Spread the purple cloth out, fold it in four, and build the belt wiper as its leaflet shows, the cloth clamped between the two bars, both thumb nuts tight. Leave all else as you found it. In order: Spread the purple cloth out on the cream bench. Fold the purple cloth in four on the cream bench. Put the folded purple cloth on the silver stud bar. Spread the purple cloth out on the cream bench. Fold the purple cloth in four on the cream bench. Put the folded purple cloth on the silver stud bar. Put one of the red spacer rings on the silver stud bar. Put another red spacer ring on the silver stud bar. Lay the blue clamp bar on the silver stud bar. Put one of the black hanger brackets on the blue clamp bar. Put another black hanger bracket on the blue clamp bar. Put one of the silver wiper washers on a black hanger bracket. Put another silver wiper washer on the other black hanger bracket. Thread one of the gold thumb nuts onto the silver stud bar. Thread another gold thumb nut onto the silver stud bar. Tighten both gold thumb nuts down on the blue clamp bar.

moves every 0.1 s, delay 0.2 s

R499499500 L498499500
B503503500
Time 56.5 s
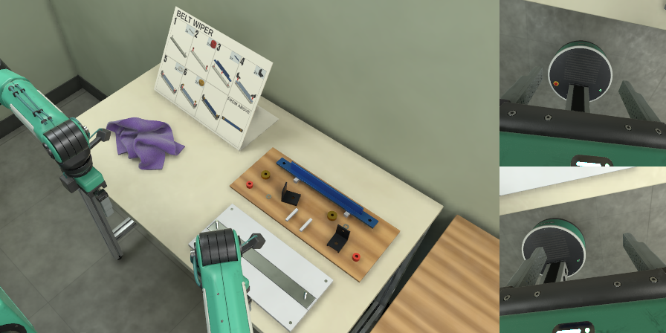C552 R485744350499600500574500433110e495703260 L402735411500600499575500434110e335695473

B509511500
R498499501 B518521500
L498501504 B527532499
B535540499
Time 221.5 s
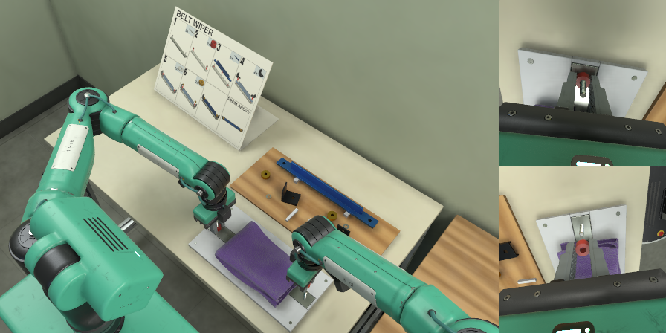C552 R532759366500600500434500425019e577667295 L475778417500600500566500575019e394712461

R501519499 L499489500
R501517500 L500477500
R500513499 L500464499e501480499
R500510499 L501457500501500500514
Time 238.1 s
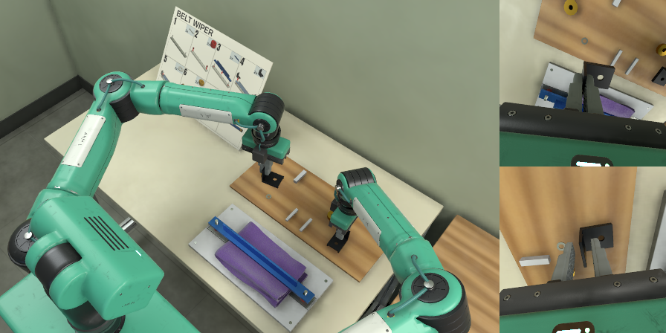C552 R561774409500600500439500421024e574687323 L502742436501600500587500451003e410696459

L450500479500511501500
L457503481499509501500
L463507484499506501500
L471510487
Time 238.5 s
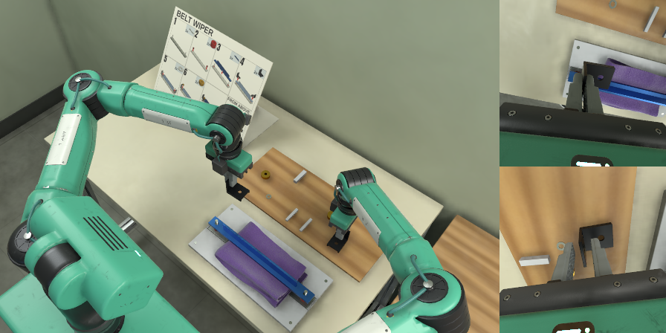C552 R561774409500600500439500421024e574687323 L480742427501600501578500437003e393698461

L478511490500501500500
L488507494500501500500
L495502497
hold
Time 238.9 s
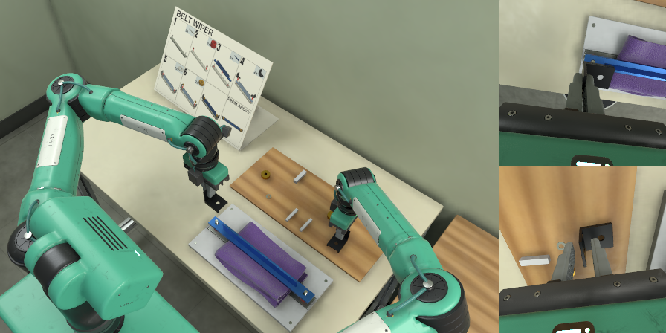C552 R561774409500600500439500421024e574687323 L469747422501600500575500434003e385700460

hold
R499499499500500500476 L500508498e502502500
L500518497e501507501
L499525497e501511501
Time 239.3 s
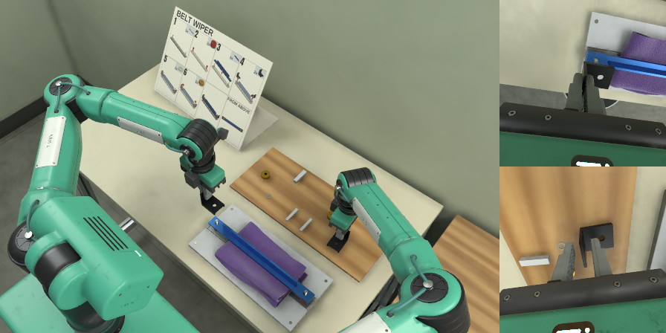C552 R561774409500600500439500421014e574687323 L469748422500600500575500434003e385700460

R500497499 L499526497e501512501
R500488499 L499523498
R500476499 L500518498
R500460499e496480496 L499513498
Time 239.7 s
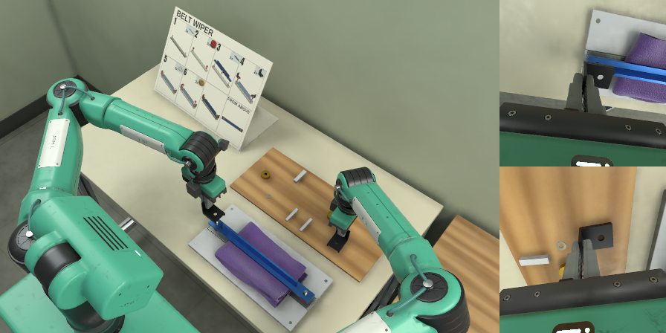C552 R561772409500600499439500421003e574686323 L469759422500600500575500434003e386705461

R499449498 L499510498
R498445497500502499500 L499508499
R497451493500507499500 L500507499
R492462482500520500500 L500508499
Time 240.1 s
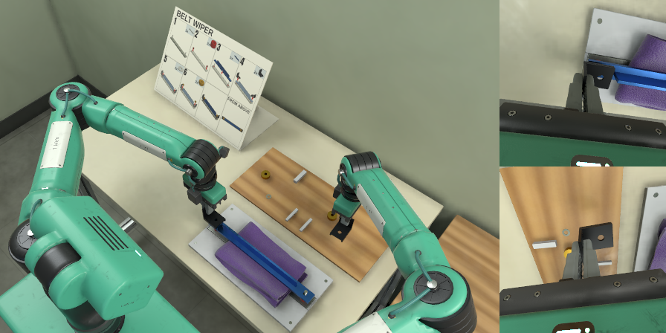C552 R561754409500600500438500421003e573677320 L469764421500600500575500434003e386707461

R486476470500533500500e499476477 L500511499
R482489460500543500500e499475471 L500511499
R480496456500548500500e498477469
R479500454500551501500e498479468
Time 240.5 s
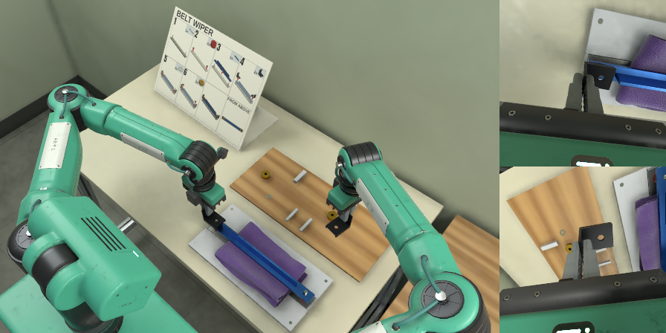C552 R555742398501600500411501454003e573666310 L468765422502600500575498434004e384708461

R478499454500552501500e496478468
R478499454500551500500e496481468
R478500455500548500500e501493468
R481503460500540500500e503498472
